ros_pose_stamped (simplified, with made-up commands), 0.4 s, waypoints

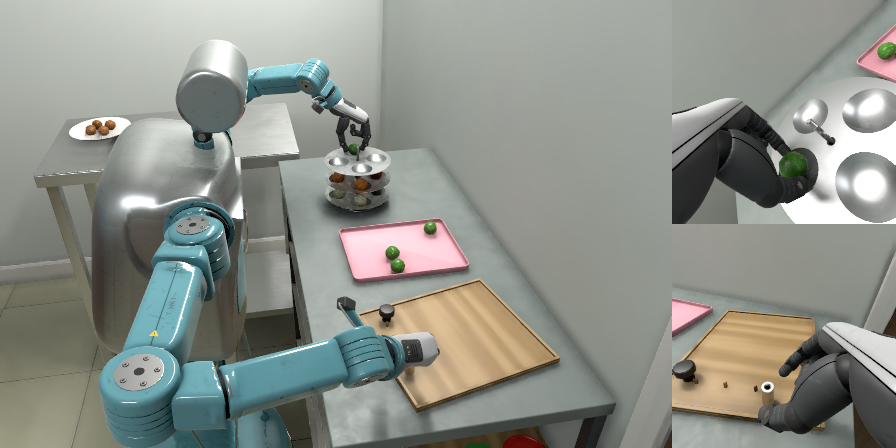R 429 -369 80, 0 62 -79, 100 0 0, 25, tips 15 19 124, 15 75 126, 6 43 74. L 481 339 143, 0 0 -100, -100 0 0, 17, tips 16 -24 124, 15 -68 125, 7 -45 64. Base. Camera 211 -1045 793, 13 83 -54, 99 -16 -2
right_pose: {position: {x: 0.4291, y: -0.3686, z: 0.0802}, orientation: {x: -0.670, y: -0.667, z: -0.231, w: 0.229}}
right_gripper: {position: 0.0254}
right_thumb: {thumb_x: 0.0146, thumb_y: 0.0189, thumb_z: 0.1243}
right_index: {index_x: 0.0149, index_y: 0.0755, index_z: 0.1257}
right_middle: {middle_x: 0.0059, middle_y: 0.0431, middle_z: 0.0740}
left_pose: {position: {x: 0.4807, y: 0.3392, z: 0.1432}, orientation: {x: -0.707, y: 0.707, z: 0.000, w: 0.001}}
left_gripper: {position: 0.0175}
left_thumb: {thumb_x: 0.0156, thumb_y: -0.0239, thumb_z: 0.1238}
left_index: {index_x: 0.0151, index_y: -0.0681, index_z: 0.1253}
left_middle: {middle_x: 0.0067, middle_y: -0.0447, middle_z: 0.0641}
base: {forward: 0.0000, left: 0.0000, turn_left: 0.000}

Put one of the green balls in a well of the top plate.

right_thumb: {thumb_x: 0.0145, thumb_y: 0.0187, thumb_z: 0.1243}
right_index: {index_x: 0.0148, index_y: 0.0754, index_z: 0.1258}
right_middle: {middle_x: 0.0059, middle_y: 0.0432, middle_z: 0.0738}
left_pose: {position: {x: 0.4806, y: 0.3377, z: 0.1662}, orientation: {x: -0.707, y: 0.707, z: 0.000, w: 0.001}}
left_gripper: {position: 0.0218}
left_thumb: {thumb_x: 0.0155, thumb_y: -0.0214, thumb_z: 0.1239}
left_index: {index_x: 0.0152, index_y: -0.0707, index_z: 0.1254}
left_middle: {middle_x: 0.0067, middle_y: -0.0448, middle_z: 0.0640}
